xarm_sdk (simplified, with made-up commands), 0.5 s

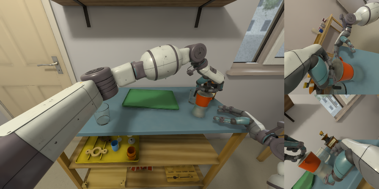R 790 -298 944, 49 85 -20, 87 -50 0, 95, tips 21 0 153, 34 115 155, 9 116 154. L 846 -218 1050, 40 -10 -91, 17 98 -3, 7, tips 25 -35 133, 27 -69 135, 9 -54 83. Camera 254 23 1302, 85 22 -47, 25 -97 0
right.set_servo_cartesian([790.3, -298.4, 943.6, -179.2, -78.5, 59.5])
right.set_gripper_position(675)
right.move_thumb(21.2, 0.3, 153.4)
right.move_index(34.0, 114.8, 154.8)
right.move_middle(8.7, 115.7, 154.2)
left.set_servo_cartesian([846.2, -217.8, 1050.4, -178.1, 24.0, 170.8])
left.set_gripper_position(47)
left.move_thumb(24.6, -34.7, 133.0)
left.move_index(27.3, -68.9, 135.2)
left.move_middle(8.6, -54.4, 83.5)

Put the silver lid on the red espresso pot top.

right.set_servo_cartesian([790.2, -298.6, 943.6, -179.3, -78.5, 59.5])
right.set_gripper_position(679)
right.move_thumb(21.7, 0.0, 153.5)
right.move_index(34.0, 115.0, 154.8)
right.move_middle(8.6, 115.9, 154.2)
left.set_servo_cartesian([846.3, -217.5, 1045.2, -177.9, 24.1, 170.9])
left.set_gripper_position(24)
left.move_thumb(24.7, -37.0, 132.1)
left.move_index(28.5, -64.1, 132.6)
left.move_middle(8.6, -55.6, 80.0)
